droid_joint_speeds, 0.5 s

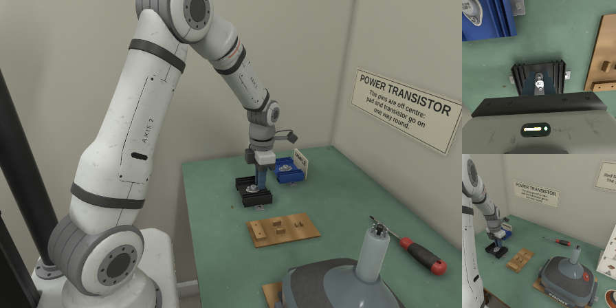R joints -38 27 111 0 42 40, 446 297 800, 0 -1 -100, -3 -100 1, 16. Torso joints 363. Camera 189 -386 1285, 21 86 -47, 97 -24 -1

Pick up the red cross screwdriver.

[0.11, -0.11, -0.04, 0.00, 0.15, -0.26, 0.56, 0.000]
